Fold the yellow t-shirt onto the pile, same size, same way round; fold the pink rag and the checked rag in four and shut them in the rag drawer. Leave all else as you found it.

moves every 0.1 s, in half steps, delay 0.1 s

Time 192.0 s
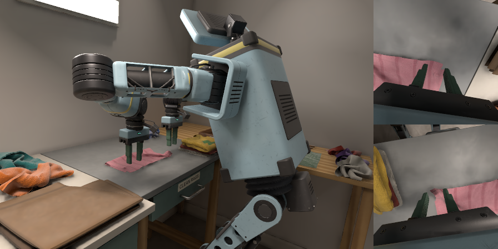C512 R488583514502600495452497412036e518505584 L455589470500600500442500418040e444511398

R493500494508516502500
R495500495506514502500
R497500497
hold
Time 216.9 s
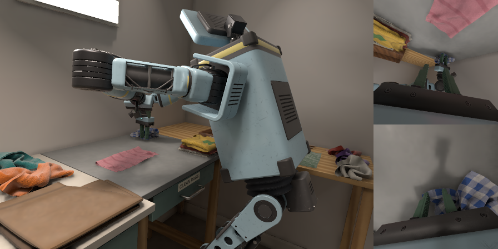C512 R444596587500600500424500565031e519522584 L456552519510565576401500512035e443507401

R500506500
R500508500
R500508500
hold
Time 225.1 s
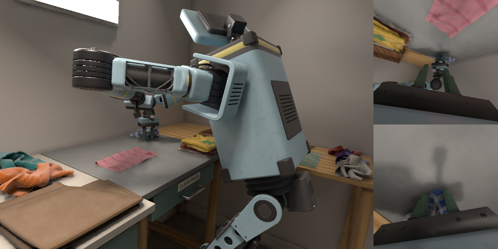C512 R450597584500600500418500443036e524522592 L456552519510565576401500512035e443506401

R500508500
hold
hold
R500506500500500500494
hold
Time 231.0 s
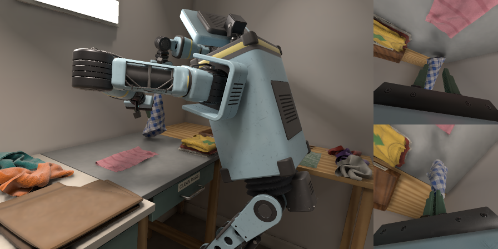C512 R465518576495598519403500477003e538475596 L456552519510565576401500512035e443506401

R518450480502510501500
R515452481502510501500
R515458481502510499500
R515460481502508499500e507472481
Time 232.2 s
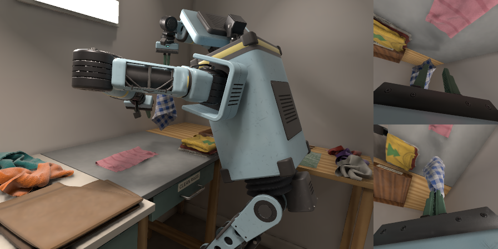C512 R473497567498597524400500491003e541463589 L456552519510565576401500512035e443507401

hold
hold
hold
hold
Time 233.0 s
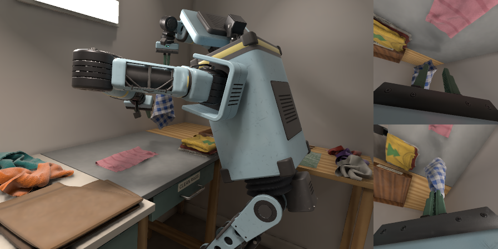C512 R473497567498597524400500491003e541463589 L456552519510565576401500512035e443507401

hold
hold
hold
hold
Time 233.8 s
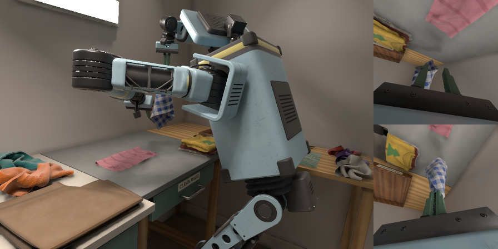C512 R473497567498597524400500491003e541463589 L456552519510565576401500512035e443507401

hold
B498502500
B492508500
R501500498 B484515500
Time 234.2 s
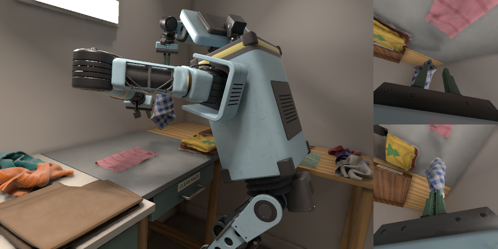C512 R473497567498597523400500491003e541463588 L456552518510565576401500512035e443507401

B476522500
B470527500
B467531500
B465533500
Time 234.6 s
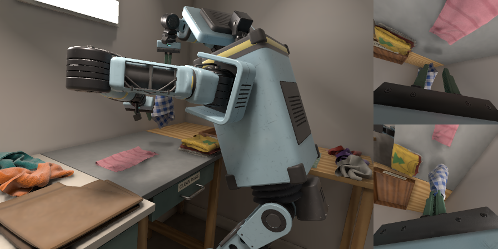C512 R476497552498597524400500491003e544463576 L459552503510565576401500512035e445507388

B465532500
B468530500
B472526500
B478521500
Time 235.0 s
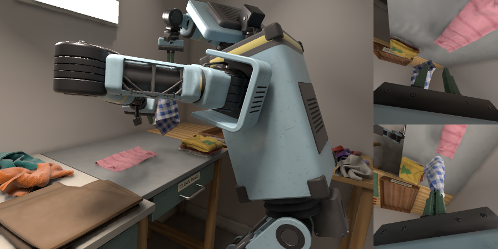C512 R481497532498597524400500491003e548463556 L463552483509564576401500512035e450507368

B486514500
B494506500
hold
hold
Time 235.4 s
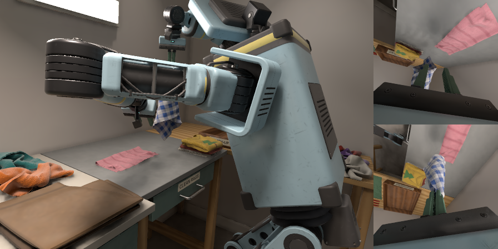C512 R482497524498597524400500491003e550463547 L465552476509564576401500512035e451507359

hold
hold
hold
hold
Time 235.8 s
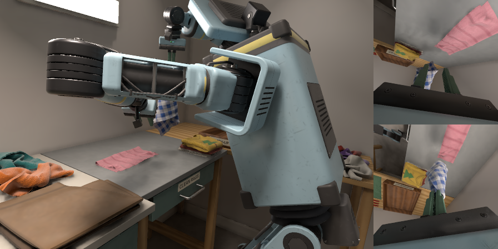C512 R482497525498597524400500491003e550463547 L465552477510565576401500512035e451507359

hold
hold
hold
hold
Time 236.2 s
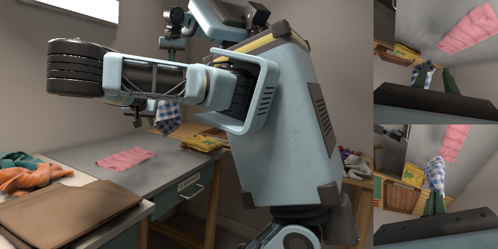C512 R482497525498597524400500491003e550463547 L465552477510565576401500512035e451507359

hold
hold
hold
hold
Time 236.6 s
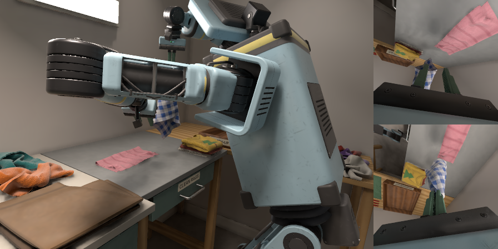C512 R482497525498597524400500491003e550463547 L465552477510565576401500512035e451507359

hold
hold
hold
hold
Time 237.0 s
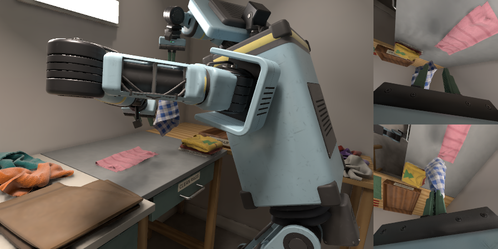C512 R482497525498597524400500491003e550463547 L465552477510565576401500512035e451507359

hold
hold
hold
hold
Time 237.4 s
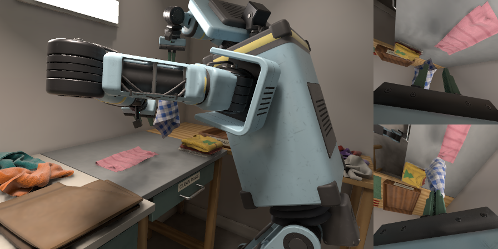C512 R482497525498597524400500491003e550463547 L465552477510565576401500512035e451507359

hold
hold
hold
hold
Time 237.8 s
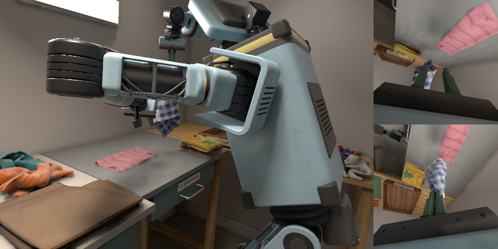C512 R482497525498597524400500491003e550463547 L465552477510565576401500512035e451507359

hold
hold
hold
hold
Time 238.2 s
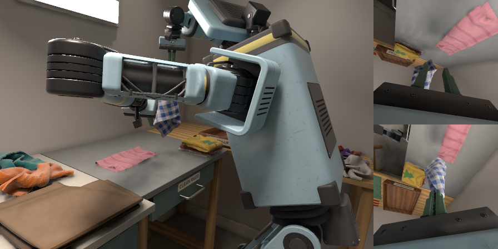C512 R482497525498597524400500491003e550463547 L465552477510565576401500512035e451507359

hold
hold
hold
hold
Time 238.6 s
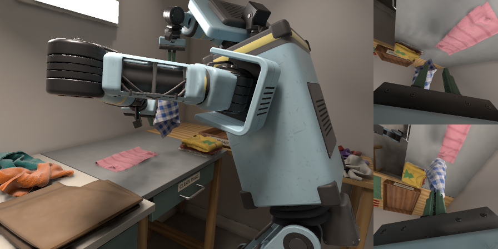C512 R482497525498597524400500491003e550463547 L465552477510565576401500512035e451507359

hold
hold
hold
hold
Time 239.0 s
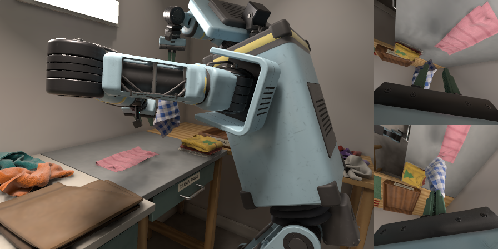C512 R482497525498597524400500491003e550463547 L465552477510565576401500512035e451507359

hold
hold
hold
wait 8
R498500501500506500500 L503498505500498500494
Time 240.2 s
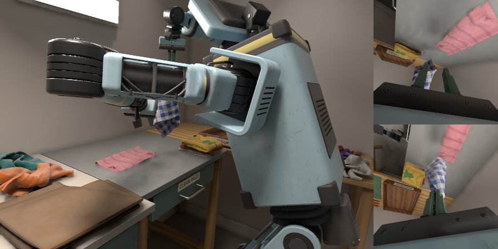C512 R482497525498597524400500491003e550463547 L465552477510565576401500512035e451507359

R495502503500510500500 L504498507502494501500
R495502503500514500500 L506498510502492501497
R493502502500516500500 L507498512500490500500
R493502504500518500500 L508496515500488500500
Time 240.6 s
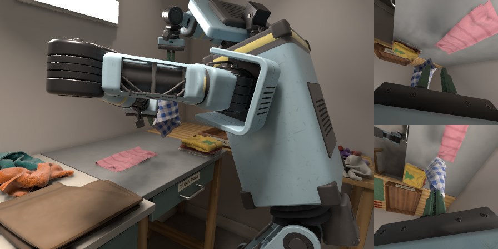C512 R481498526499597524400500497003e549463546 L465552478507564577400500509026e451507360

R492504506500520500500 L510496517502488501500
R490504506499522502500 L512496518502488501500
R490502506499524502500 L511496520502486501500
R490502506500526500500 L511496520502486501500
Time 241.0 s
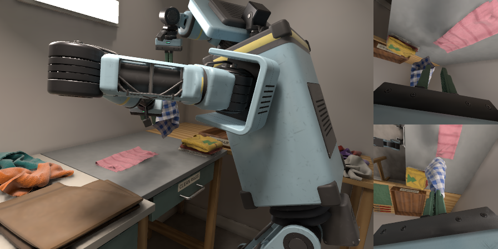C512 R479498526502597523401499512003e547464544 L467551482500563577400500500026e449507365

R488504505498528499500 L511494522502484501500
R488504505498528499500 L511494522502484501500e489500543
R488504507500528500500 L513494522504484501500
R488504505499528502500 L515494523504484501500
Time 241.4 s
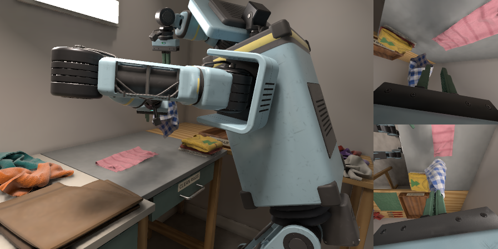C512 R477499528507598521405500532003e544465542 L470550486490562578401499488026e446508373

R488504505499530502500 L514494524504482501500
R488504507500530500500e488502484 L514494524502482501500
R488504507500530500500e486502482 L514494524502482501500
R488504505499530502500e485504486 L512494524504482501500
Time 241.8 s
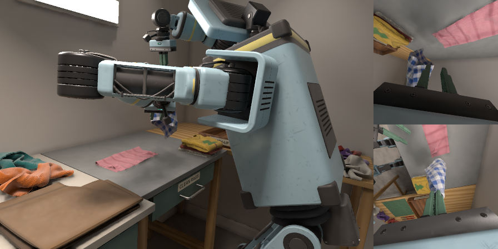C512 R474500529511598519414499552003e541466539 L473549491480561577403499475026e443510384

R488506505500530500500e486504482 L515496523502482501500
R488502507500528500500e488498476 L515494523502484501500
R488502507500528500500e487502478 L514494524502484501500
R488504505499528502500e485508486 L511494522502484501500
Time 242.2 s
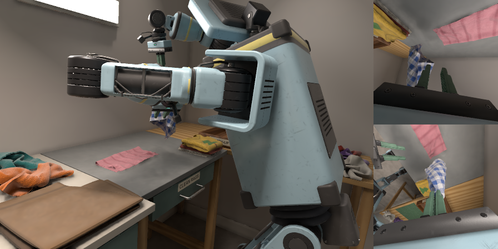C512 R472500530514598516428499570003e538466534 L476547497470559575407499463026e442510397

R488504505499528502500e485510488 L511494522502484501500
R490506506498526499500e485514488 L511498520502484501500
R490502506498524499500e483512485 L511496520502486501500
R490504506500522500500e485512486 L509496519502488501500
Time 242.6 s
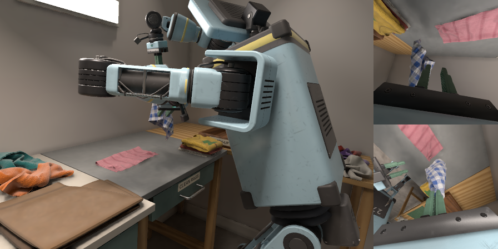C512 R469501531516598512444499583003e534469531 L478546501461558572412500452026e443511409

R491504504500522500500 L510494517502488501500
R493504504500520500500 L510496515502488501500
R493500504500516500500 L509496513502490501500
R493500502500514500500 L507498512502492501500
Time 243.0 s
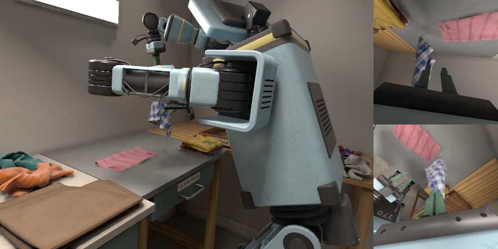C512 R467502532518598508458500591003e531471528 L480545505454557568417500444026e446511419

R496502501500512500500 L506498510502494501500
R498502501 L503498505500496500500
R499500502500502500500
hold
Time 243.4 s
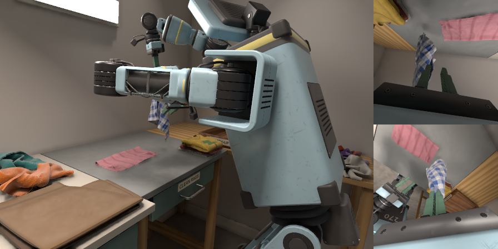C512 R466502533518598507466500594003e529473526 L481545507451556567420500440026e447511424

hold
hold
hold
hold
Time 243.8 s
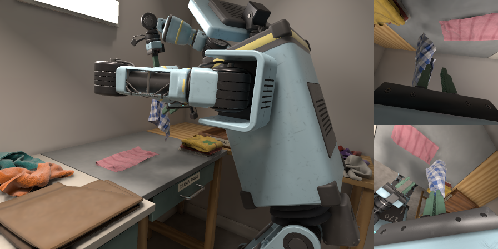C512 R466502533518598507466500594003e529473526 L481545507451556566420500440026e447511424

hold
hold
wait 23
L494502507
L488504515
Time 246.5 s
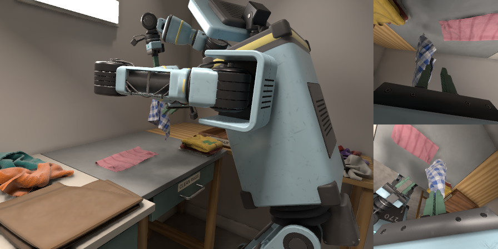C512 R466502533518598507466500594003e529473526 L481545507451556566420500440026e447511424

L482506520499498502500e501496504
L479508523e501496504
L478508527e501502502
L476508529e501504502
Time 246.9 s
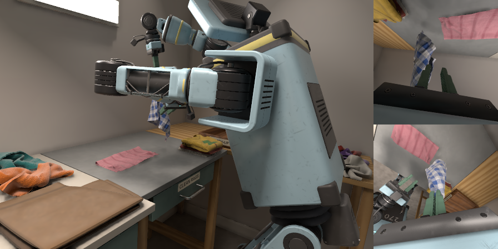C512 R466502533518598507466500594003e529473526 L478546511449556566421500439026e447511425

L476508529500498500500
L479508525
L482504522
L485504517
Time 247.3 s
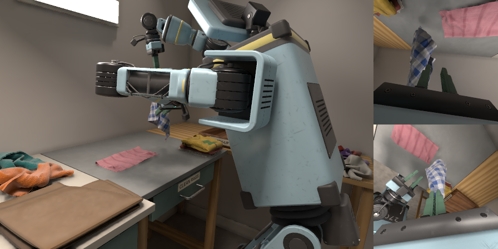C512 R466502533518598507466500594003e529473526 L473548517449556565421499439026e448512426

hold
L497502503
L500500500
hold
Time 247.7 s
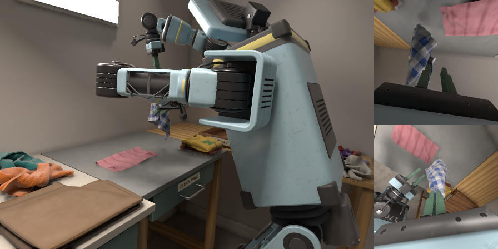C512 R466502533518598507466500594003e529473526 L471548519449556565421500439026e448513426

hold
L500500500
L499502504
L496506507
L493510512
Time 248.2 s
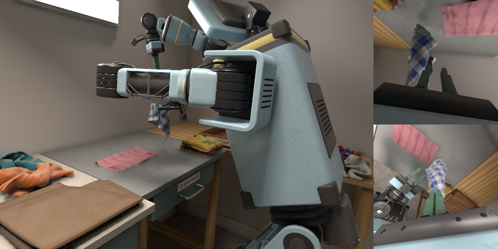C512 R466502533518598507466500594003e529473526 L470548520449556565421500439026e448513426

L490510516
L487512517
L487512517e504502507
L490512516e504500507
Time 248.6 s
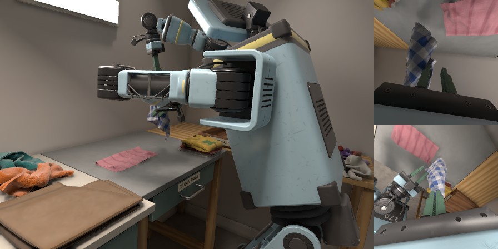C512 R466502533518598507466500594003e529473526 L468551523449556565421500439026e448514427

L492510514
L495508509
hold
hold
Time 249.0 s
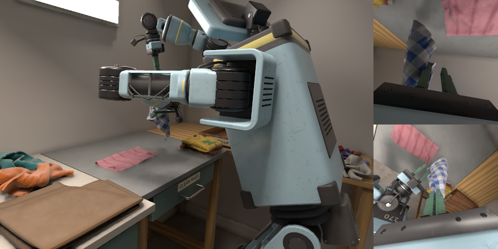C512 R466502533518598507466500594003e529473526 L466553526449556565421500439026e449515428

L500500500
hold
hold
L498496499
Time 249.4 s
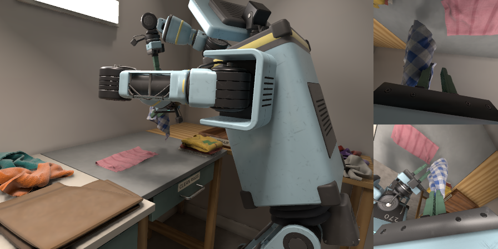C512 R466502533518598507466500594003e529473526 L466553526449556565421500439026e449515428

L498490499
L499484498
L499482498501498498500
L499480498
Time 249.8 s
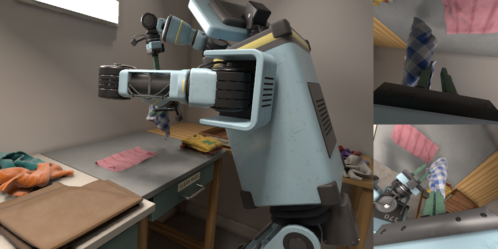C512 R466502533518598507466500594003e529473526 L466550525449556565421500439026e449514428

L498480499
L498482499
L498486499
L501492498
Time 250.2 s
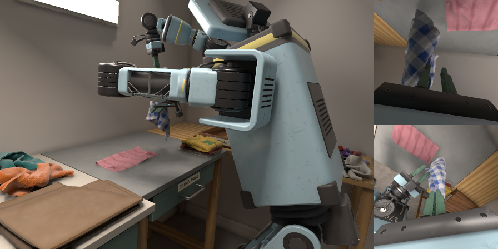C512 R466502533518598507466500594003e529473526 L466546525449556565422500438026e448512427

L500496500
hold
hold
hold
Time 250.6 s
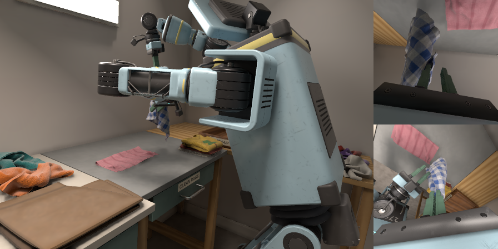C512 R466502533518598507466500594003e529473526 L466545525449556565422500438026e448511427

hold
hold
hold
hold
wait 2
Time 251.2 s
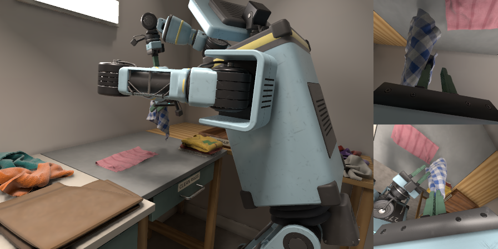C512 R466502533518598507466500594003e529473526 L466545525449556565422500438026e448511427

hold
L502504501
L504508501
L503512503500502500500
L503512503e499500502
L501514502
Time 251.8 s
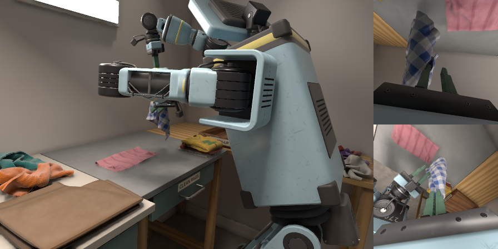C512 R466502533518598507466500594003e529473526 L466547526449556565421500438026e449513428

L501516502
L499514502
L498514499
L498512499
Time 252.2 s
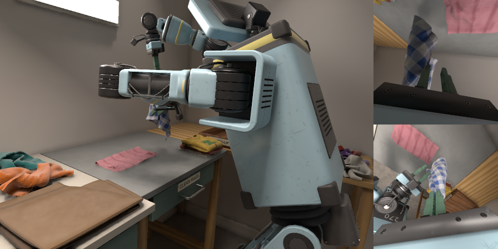C512 R466502533518598507466500594003e529473526 L467550526449556566421500439026e449514428

L498510499
L500506500
hold
hold
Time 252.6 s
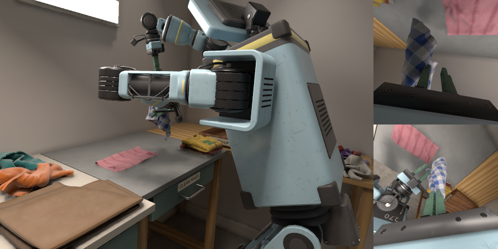C512 R466502533518598507466500594003e529473526 L466552526449556566421501439026e449515428

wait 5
L503494497499500502509
L507490489
L510486486
L511484482
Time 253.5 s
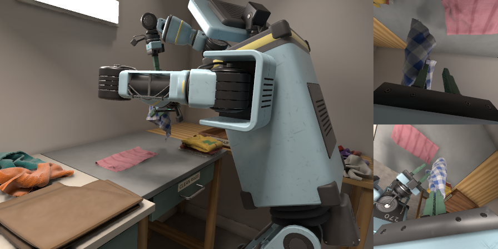C512 R466502533518598507466500594003e529473526 L467551525449556565421500439035e449514428

L511482480
L512480478e495482488
L511482476
R501500498498498501500 L511486474
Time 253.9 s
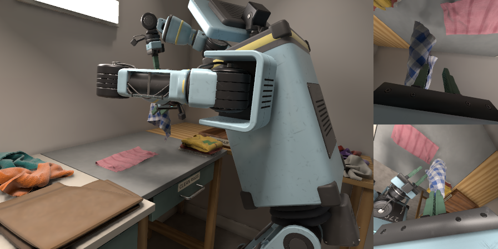C512 R466502533518598507466500594003e529473526 L470547521449556566421500439035e448512426

R503500495492492506500 L510492470500508500500
R508498492486486513500 L509494467500514500500
R513496491482482514500 L510494461498520499500
R513496491480482513500e540486550 L511496457498526499500
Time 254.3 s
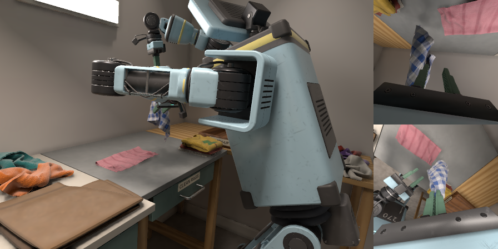C512 R467502532514599503460503592003e533471532 L472545514452556568418500443035e446511420

R511496489477480515500e539488548 L509496453498530499500
R512498487477480515500 L505498450498530499500
R514498487477478515500 L501498451498530499500
R513498489479478515500 L498500454498530499500e498490406
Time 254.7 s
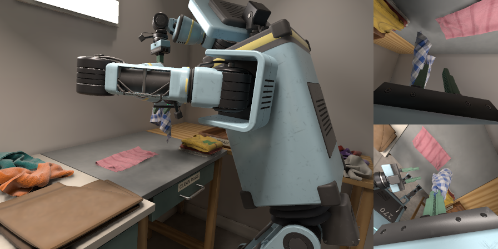C512 R470501530504599488446512583003e542468543 L474544504468557576408499461035e443510403

R513496489479478517500 L491500456498532499500e504486402
R513496489477478517500 L486500461498534499500e510488408
R513496489477478517500 L482500466500536500500e515486413
R513498489477478515500 L479502470501536498500
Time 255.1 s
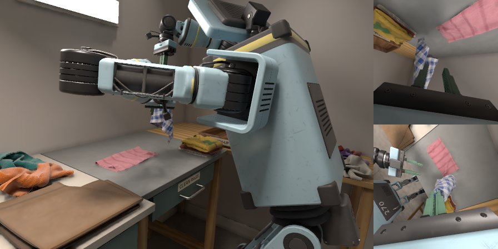C512 R473501527495596473431517571003e549471553 L472544495486558580401499484035e444508383

R513498489479478515500 L479504472501536498500
R511500489479480515500 L481504472500534500500e518468457
R511498490480482513500 L482504474499532502500e514472471
R510498492482482512500 L481502478499528502500e510488478
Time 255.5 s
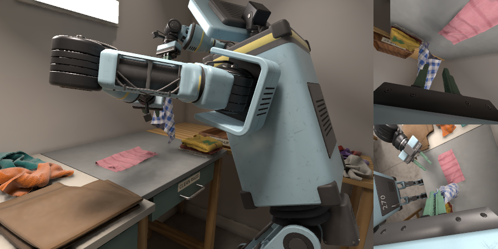C512 R475501525490590457419518556003e553476560 L468545488508558581401500510035e448503369

R508498492484482512500 L483506479500528500500e506516479
R509496490482482512500 L483506477500530500500e504528485
R511498490480480513500 L484508475498532499500
R513496489479478515500 L488502482500524500500
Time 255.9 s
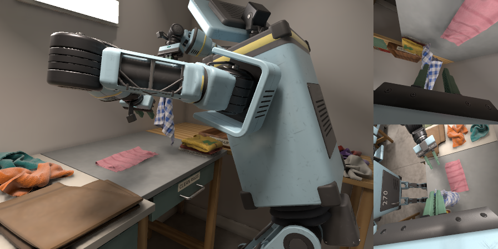C512 R477500523490582444411517542003e556481564 L464546483525558578405499531035e449504364

R513502491480480513500 L497506489501514498500
R511498490480482513500 L499500496500508500500
R511498490482482512500
R511498490484482512500 L502500501500500500500
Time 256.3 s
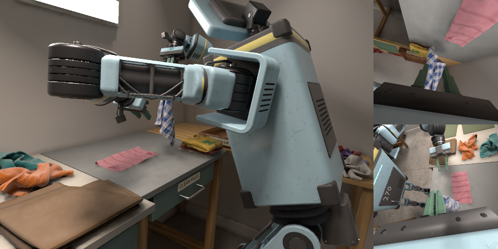C512 R480500521491572431404513525003e557487568 L462546481535558574409500543035e449508363

R508498492484482512500
R508498492485484510500
R508498492485486508500
R508498494487488509500e495530505
